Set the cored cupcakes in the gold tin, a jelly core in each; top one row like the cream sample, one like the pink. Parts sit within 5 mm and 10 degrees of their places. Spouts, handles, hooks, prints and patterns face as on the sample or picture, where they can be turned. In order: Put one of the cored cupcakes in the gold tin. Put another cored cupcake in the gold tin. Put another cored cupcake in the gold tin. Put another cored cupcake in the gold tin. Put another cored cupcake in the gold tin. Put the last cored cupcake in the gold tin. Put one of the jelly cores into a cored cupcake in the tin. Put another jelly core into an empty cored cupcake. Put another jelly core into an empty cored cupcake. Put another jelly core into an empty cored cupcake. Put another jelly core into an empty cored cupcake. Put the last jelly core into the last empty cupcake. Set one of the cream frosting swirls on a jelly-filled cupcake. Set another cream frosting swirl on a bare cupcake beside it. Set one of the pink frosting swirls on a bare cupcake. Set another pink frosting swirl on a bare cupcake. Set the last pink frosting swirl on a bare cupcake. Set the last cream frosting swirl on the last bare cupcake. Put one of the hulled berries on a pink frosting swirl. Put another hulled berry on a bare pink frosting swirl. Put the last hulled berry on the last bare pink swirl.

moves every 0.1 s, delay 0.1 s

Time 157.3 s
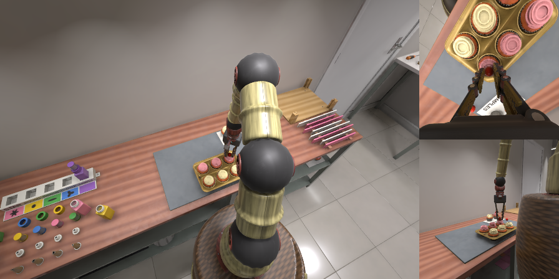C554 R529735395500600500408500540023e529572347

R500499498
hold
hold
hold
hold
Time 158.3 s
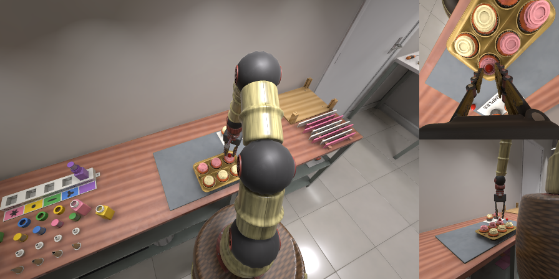C554 R530731395500600500408500540029e529570346

R517480516500491500500
R527490525500486500500
R533497532500483500500
R535498535500482499500
R535500534500481499500
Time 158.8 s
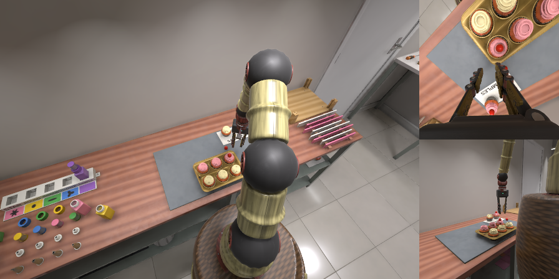C554 R542725407500600500402500518032e536569346

R535501533501481499500
R534509533501482500500
R533519532501483500500
R531529530501483499500
R528532527501485499500
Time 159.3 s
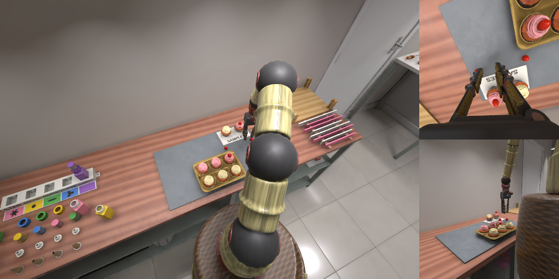C554 R561731426499600499401499484032e546582356

R521526520501489499500
R514517513501492499500
R506507505
hold
R500497498
